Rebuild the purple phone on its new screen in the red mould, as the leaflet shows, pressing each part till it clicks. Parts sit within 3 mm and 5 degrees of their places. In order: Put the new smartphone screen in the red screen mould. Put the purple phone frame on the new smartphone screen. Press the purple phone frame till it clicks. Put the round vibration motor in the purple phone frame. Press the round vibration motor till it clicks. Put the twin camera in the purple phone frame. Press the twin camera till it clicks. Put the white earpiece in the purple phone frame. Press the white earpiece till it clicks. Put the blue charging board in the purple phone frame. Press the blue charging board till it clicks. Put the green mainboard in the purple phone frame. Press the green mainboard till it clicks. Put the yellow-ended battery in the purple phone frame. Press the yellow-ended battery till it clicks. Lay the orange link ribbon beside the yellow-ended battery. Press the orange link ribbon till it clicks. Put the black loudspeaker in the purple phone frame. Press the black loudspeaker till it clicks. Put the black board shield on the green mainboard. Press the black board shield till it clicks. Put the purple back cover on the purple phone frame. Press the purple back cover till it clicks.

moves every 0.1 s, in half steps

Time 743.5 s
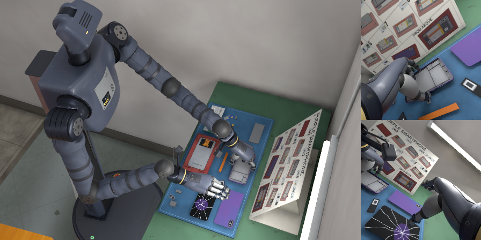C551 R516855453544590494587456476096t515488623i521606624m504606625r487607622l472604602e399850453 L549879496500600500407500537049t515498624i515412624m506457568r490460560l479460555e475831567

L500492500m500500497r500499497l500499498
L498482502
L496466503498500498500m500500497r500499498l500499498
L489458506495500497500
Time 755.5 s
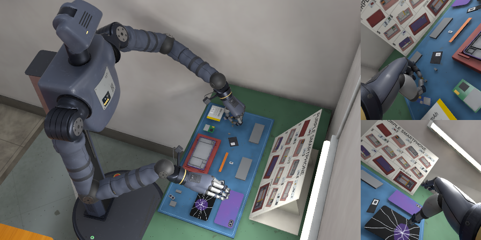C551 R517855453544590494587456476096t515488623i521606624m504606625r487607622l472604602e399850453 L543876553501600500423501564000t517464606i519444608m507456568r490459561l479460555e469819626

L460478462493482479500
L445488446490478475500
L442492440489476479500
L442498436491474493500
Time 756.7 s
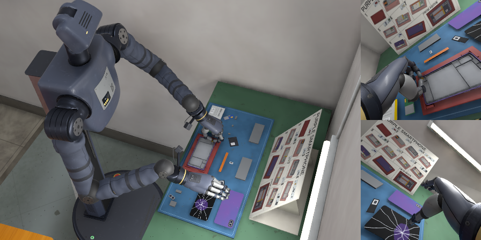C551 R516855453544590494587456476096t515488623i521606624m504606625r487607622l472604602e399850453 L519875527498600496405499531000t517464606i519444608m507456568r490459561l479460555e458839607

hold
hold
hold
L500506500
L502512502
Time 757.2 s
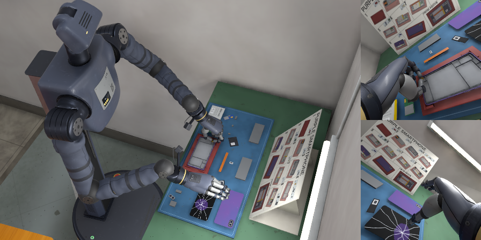C551 R516855453544590494587456476096t515488623i521606624m504606625r487607622l472604602e399850453 L519876527499600496405500531000t517464606i519444608m507456568r490459561l479460555e458839607

L502512502
L500508500
L500504498
Lt501498499
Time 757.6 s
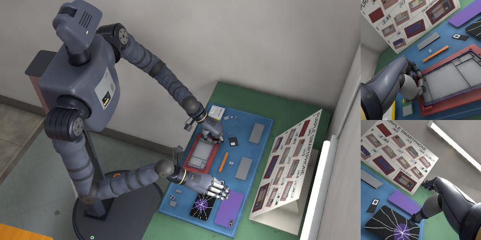C551 R516855453544590494587456476096t515488623i521606624m504606625r487607622l472604602e399850453 L520878527499600496405500531000t517464606i519444608m507456568r490459561l479460555e457839607

Lt500499500i500501500
Lt500501500i500499500
Lt500502500i500497500
Lt500504500i500496500
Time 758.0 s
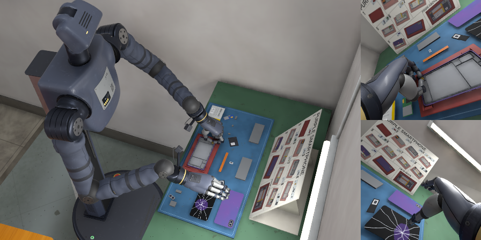C551 R516855453544590494587456476096t515488623i521606624m504606625r487607622l472604602e399850453 L520878527499600496405500531000t517465606i519444608m507456568r490459561l479460555e457839606

Lt500502500
hold
hold
hold
L500492500
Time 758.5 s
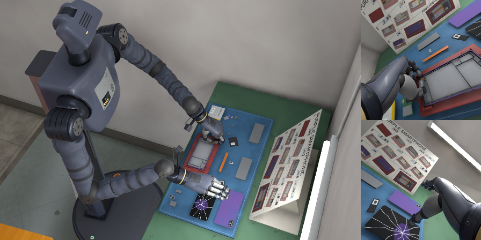C551 R516855453544590494587456476096t515488623i521606624m504606625r487607622l472604602e399850453 L520878527498600496405500531003t517467606i519441608m507456568r490459561l479460555e457839606

L502484500502500498500t500502500i499498500
L514482496506500497500i499497500m500500502r500500502l500500502
L523488490508500499500m500500504r500501503l500501503
L517494491506500499500m500500505
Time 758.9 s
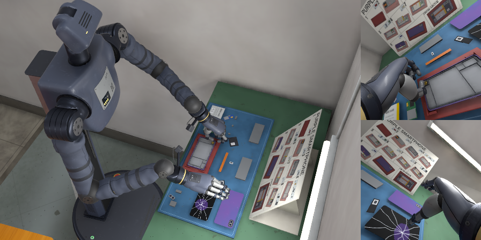C551 R516855453544590494587456476096t515488623i521606624m504606625r487607622l472604602e399850453 L523875526500600500405500531006t517468606i518438608m507456571r490460563l478460557e460838604

L506498497m500500502r500500502l500501503
Lm500500502r500500502
Lr500500502
hold
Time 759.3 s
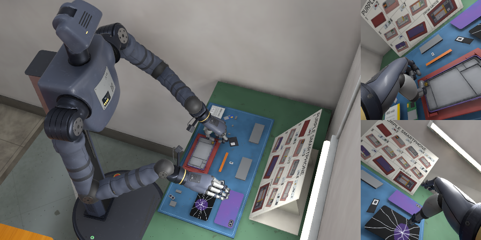C551 R516855454544590494587456476096t515488623i521606624m504606625r487607622l472604602e399850453 L523874526500600500405500531006t517468606i518438608m507457574r490460566l478461560e461838603

hold
L502512500
L502524500498500500500
L500526500
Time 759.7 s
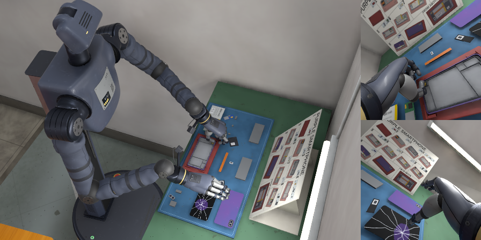C551 R516855453544590494587456476096t515488623i521606624m504606625r487607622l472604602e399850453 L523878526500600500405500531007t517468606i518438608m507456574r490460566l478461560e460839603

L498522500
L498520500
L500526500
L502530500t501502503
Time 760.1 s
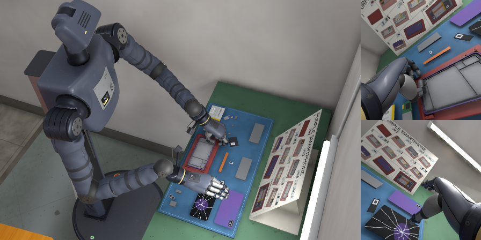C551 R516855454544590494586456476096t515488623i521606624m504606625r487607622l472604602e399850453 L523879525501600499405501531004t517466603i518438608m507456574r490460566l478461560e459839603

L500536502t501503504
hold
L501530504t502505507
L503514504t502507508
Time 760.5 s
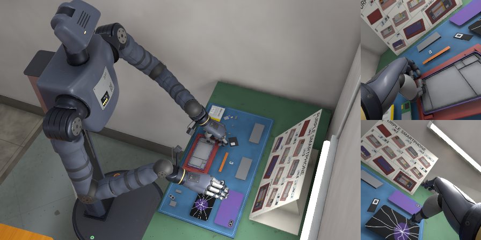C551 R516855453544590494586456476096t515488623i521606624m504606625r487607622l472604602e399850453 L523880525501600499405501531003t517465601i518438608m507456574r490460566l478461560e459839603

L503494504t502507509
L500480502t502508508e509492505
L498470500502500500500t501508507
L496476501t500503502
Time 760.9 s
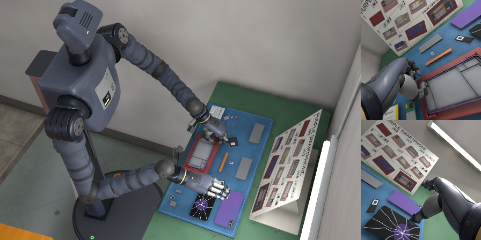C551 R517855453544590494587456476096t515488623i521606624m504606625r487607622l472604602e399850453 L523875525500600500405500531011t519473611i518438608m507456574r490460566l478461560e461838603

L498488500t499497498
Lt499495496
hold
Lt500498498
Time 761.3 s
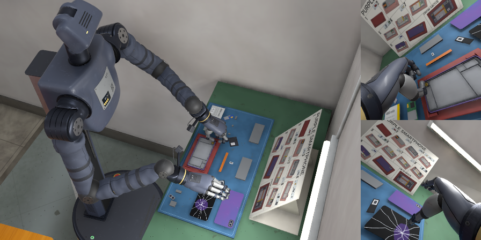C551 R517855453544590494587456476096t515488623i521606624m504606625r487607622l472604602e399850453 L523875526500600500405500531007t518469607i518438608m507456574r490460566l478461560e461838603

hold
hold
Rm500499500
Ri498500500m500485500r500492501l500499501
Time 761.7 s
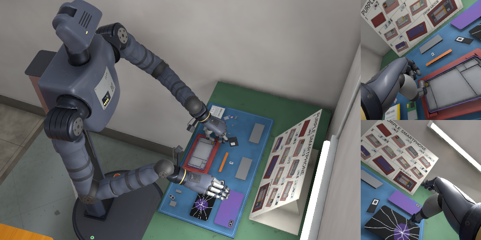C551 R516855453544590494587456476096t515488623i521606624m504605625r487606622l472604602e399850453 L523874526500600500405500531007t518468606i518438608m507456574r490460566l478461560e461838603

Ri496500500m500453485r500462496l502480507
Ri495500500m501445465r502437471l505448498
Rm502459453r502447450l507438471
Ri498500500m502483465r502474452l505459452
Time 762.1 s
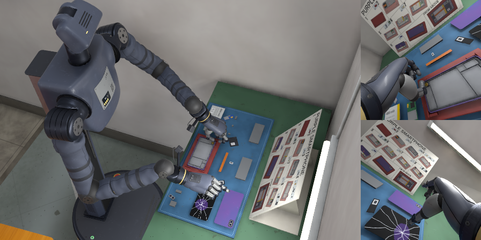C551 R516855453544590494587456476072t515488623i516604624m505546584r489541583l478542589e399850453 L523874526500600500405500531007t518468606i518438608m507456574r490460566l478461560e461838603

Rm501495483r501496473
Rl500500483
Rr500500497
R488506502502504500500t500508501i500492501m500500499l501501498e490500498 L506494513499498496500
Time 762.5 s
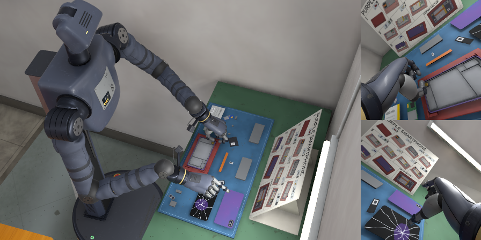C551 R516855453544590494586456476071t515488623i515605624m506543575r490540567l478538561e399850453 L523874526500600500405500531007t518468606i518438608m507456574r490460566l478461560e461838603

R467516507504510501500t500512501i500489501r500500499e469502499 L516482536501494492500
R443526513509518505500t500513501i500487501e450502504 L526470563500490488500
R426534520513524506500t500511497i500487491e437502514 L533464582500488484500
R418538521514526510500t500511491i500486486e436502520 L536462592501488480500t499504500i499496500
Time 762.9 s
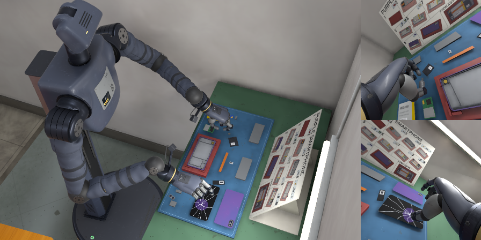C551 R503861456540592495583462460045t515505623i516585621m506544574r490540566l479539560e389851454 L530868540511599501403510523007t518469606i518438608m507456574r490460566l478461560e459835612

R420540520512526514500t501513483i501488484e447500510 L539464593501488480500
R428536517511524521500i501490490e462498514 L541464593499486480500
R435534514510522523500t500511491i501490496e477498510 L543464593499486480500t500502500
R443530513508522525500t500509497i500495499e493500505 L541464593499486480500
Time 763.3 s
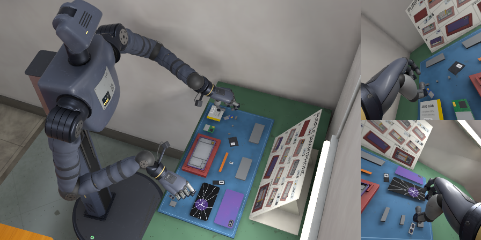C551 R487869460526597497579477443024t516519607i517572608m506544574r490540566l479539560e380850457 L539860560525597502404525514013t517473606i517434608m507456574r490460566l478461560e455829626

R449528512509520529500t500509497i501494497m500500499r500500499l500500499e503502508 L539464593497488480500
R453522513507518529500t500500499i500498500m500499500r500501500e512500502 L541464593497488480500
R457522511504516528500t501500500m500500501r500500501e512502500 L541464593497488480500
R465526507504514524500m500500501r500500501e507504507 L537468585497488480500
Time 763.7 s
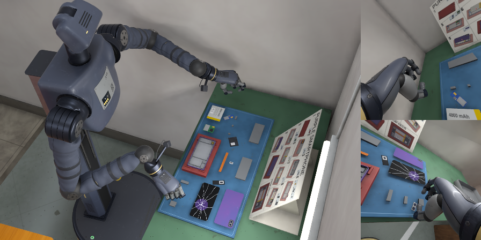C551 R477874462506600499573495432019t517522606i517569608m506543574r490540566l479539559e381851457 L548852580539592502408539504013t517473606i517434608m507456574r490460566l478461560e450821637

R477534506502508516500t500502499i500497499e502502502 L532472574497490482500
R488528502501504508500t501514496i503486494m500500497r500500497l500500498e501498492 L522480551498492488500
R496514499t500502500i500501500m500500499r500500499l500500501e501498492 L510490523
Ri499504502l500500501
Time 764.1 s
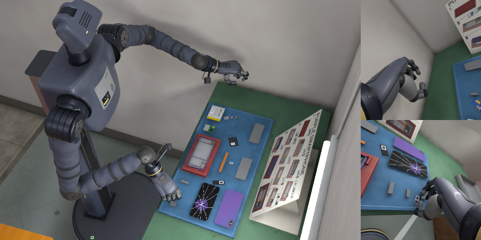C551 R474879463500600500571500430009t517529605i518564606m506543573r490540565l479539559e381851457 L552848589545589503411545500013t517473606i517434608m507456574r490460566l478461560e447818641

Ri498508503m500500502r500500501
R500500500m500500501r500500501
L500500500
hold
hold
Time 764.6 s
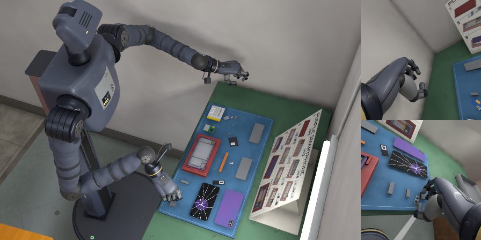C551 R474879463500600500571500430016t517525606i517569608m506543574r490540566l478539560e381851457 L552848589545589503411545500013t517473606i517434608m507456574r490460566l478461560e447818641

R502514498500502500500
R502526498500502502500
R500526500
R500520500
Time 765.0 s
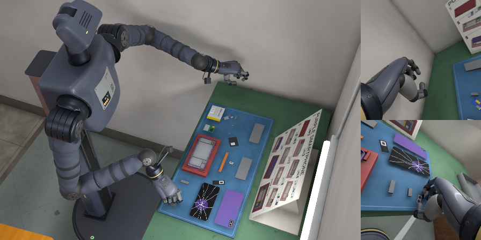C551 R474883463499600500571500429016t517525606i517569608m506543574r490540566l478539560e381851457 L552848589545589503411545500013t517473606i517434608m507456574r490460566l478461560e447818641

R500512500
hold
hold
Rt500504500i500496500
Rt500505500
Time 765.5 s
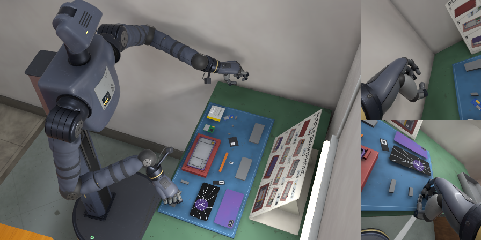C551 R475884463500600500571500429015t517526606i517568607m506543574r490540566l478539560e381851457 L552848589545589503411545500013t517473606i517434608m507456574r490460566l478461560e447818641

Ri500495500
Ri500495500
Rt500499499i500498499
Rt500500499m500500497r500500497l501500498
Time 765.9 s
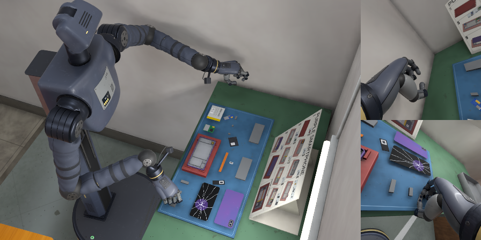C551 R474884463499600500571500429011t517528607i517565608m506543574r490540566l478539560e381851457 L552848589545589503411545500013t517473606i517434608m507456574r490460566l478461560e447818641

Rt500502499i500497499
Rm500500497r500500497l500500497
Rm500500497r500501498
Rr500501498l500500498
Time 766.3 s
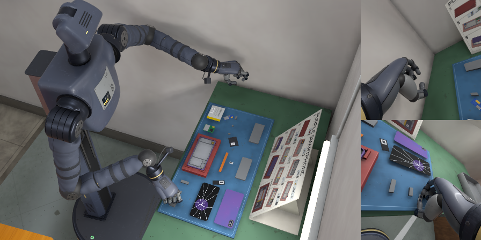C551 R474884463499600500571500429011t517528606i517565608m506543570r490540563l479539557e381851457 L552848589545589503411545500013t517473606i517434608m507456574r490460566l478461560e447818641

Rr500501498l500501498
R500500500
R500492500
R500480500
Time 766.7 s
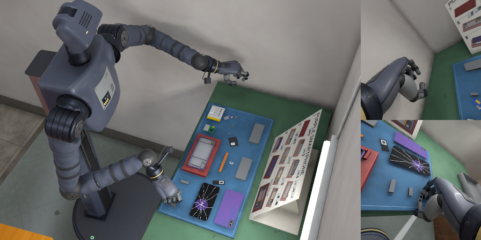C551 R474883463499600500571500429011t517528607i517565608m506543569r490541561l478540555e381851457 L552848589545589503411545500013t517473606i517434608m507456574r490460566l478461560e447818641

R500460500
R502448502500498500500
R512458510500484500500
R519476519500470500500e520496471
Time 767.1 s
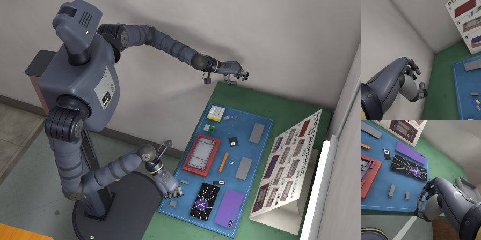C551 R476875464499600500576500435011t517528607i517565608m506543569r490541561l478540555e384851457 L552848589545589503411545500013t517473606i517434608m507456574r490460566l478461560e447818641

R521490521500464500500
R523496521502462502500
R522500523502462502500
R522500523502462500500
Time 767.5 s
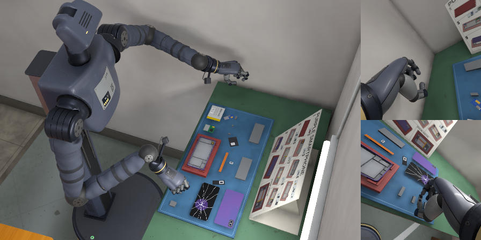C551 R481874469498600500591501459011t517528607i517565608m506543569r490541561l478540555e387850450 L552848589545589503411545500013t517473606i517434608m507456574r490460566l478461560e447818641

R522500523502462500500
R523500521502462500500
R524500523502462500500
R522500523500462500500
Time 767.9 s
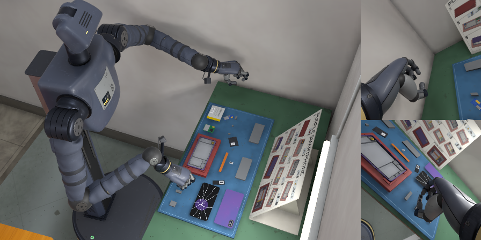C551 R486874474498600500599502487011t517528607i517565608m506543569r490541561l478540555e392848444 L552848589545589503411545500013t517473606i517434608m507456574r490460566l478461560e447818641

R522500523502464500500
R524500523502464502500
R523500521502462502500
R523498521502462500500
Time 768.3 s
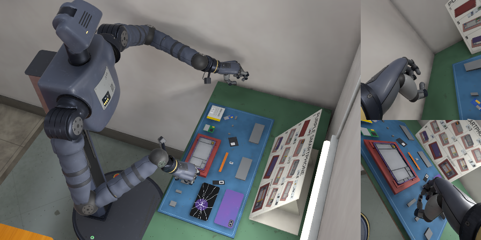C551 R491874479497600501599503515011t517528607i517565608m506543569r490541561l478540555e399846439 L552848589545589503411545500013t517473606i517434608m507456574r490460566l478461560e447818641

R522500523502462500500
R522500523502462500500
R522498523502464500500
R522500523502464500500
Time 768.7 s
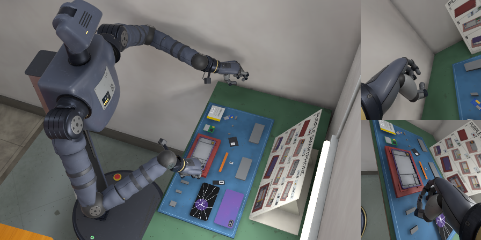C551 R496874484497600501591502541011t517528607i517565608m506543569r490541561l478540555e407843435 L552848589545589503411545500013t517473606i517434608m507456574r490460566l478461560e447818641

R521500521502462502500
R523500521502462502500
R524498523502464500500
R522500523502464500500
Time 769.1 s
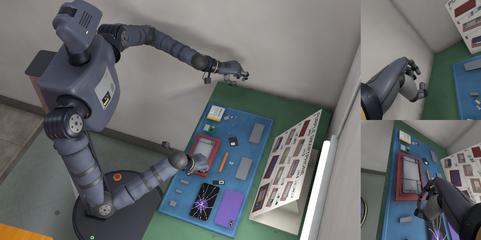C551 R500874489496600501576502565011t517528607i517565608m506543569r490541561l478540555e416839433 L552848589545589503411545500013t517473606i517434608m507456574r490460566l478461560e447818641

R522500523504462499500
R522498523504462499500
R524498523502462500500
R522500523502464500500
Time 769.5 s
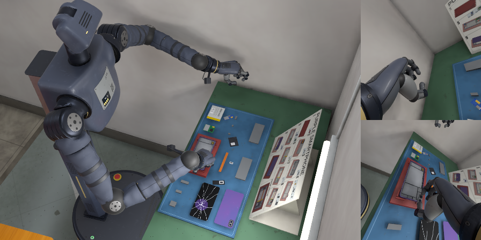C551 R506874494496600501554501584011t517528607i517565608m506543569r490541561l478540555e426836434 L552848589545589503411545500013t517473606i517434608m507456574r490460566l478461560e447818641

R519504519502470500500
R512510514502476500500
R507508507500486500500
R502502502500496500500
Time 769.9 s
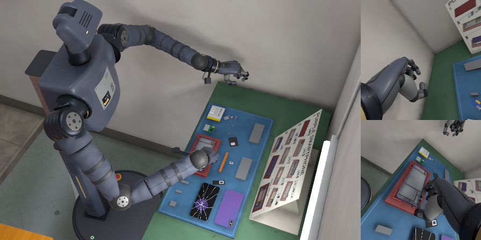C551 R508875496496600501542501591011t517528607i517565608m506543569r490541561l478540555e433833437 L552848589545589503411545500013t517473606i517434608m507456574r490460566l478461560e447818641

hold
hold
hold
R498508498502498502500
R496514499505496503500
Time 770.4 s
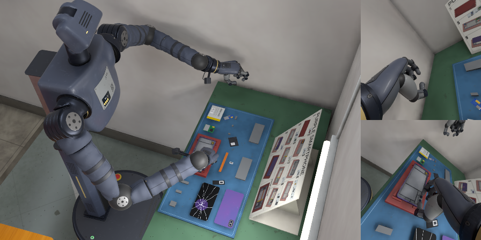C551 R508876496495600503541500591011t517528607i517565608m506543569r490541561l478540555e433834437 L552848589545589503411545500013t517473606i517434608m507456574r490460566l478461560e447818641

R498514500505498503500
R500510500
hold
Rt500501500m500500499
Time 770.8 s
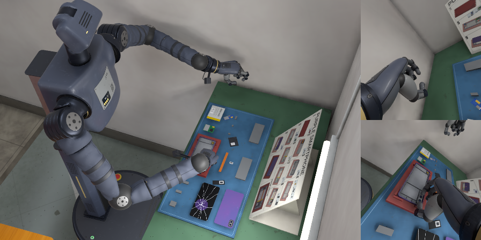C551 R507878497494600504540499591011t517528606i517565608m506543569r490541561l478540555e432834438 L552848589545589503411545500013t517473606i517434608m507456574r490460566l478461560e447818641

Ri500499499m500500499
Rt500499500i500501500m500500501
Rt500497500i500502500m500500501
Ri500503500
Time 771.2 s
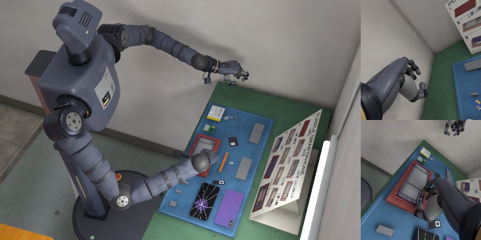C551 R507878497494600504540499591013t517527606i517566608m506543569r490541561l478540555e432834438 L552848589545589503411545500013t517473606i517434608m507456574r490460566l478461560e447818641

Rt500497500
hold
R500492500
R500484500t500504500i500495499m500500505r500499505l501499505
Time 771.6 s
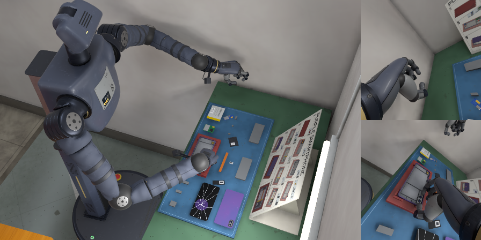C551 R507877497494600504540499592016t517525606i517568608m506543569r490541561l478540555e432834438 L552848589545589503411545500013t517473606i517434608m507456574r490460566l478461560e447818641

R500484500497500496500t500511500i500495500
R498488500495500495500i500495500
R498492502495500493500i500495500
R500494500495500493500t501498500i501495500r500500501
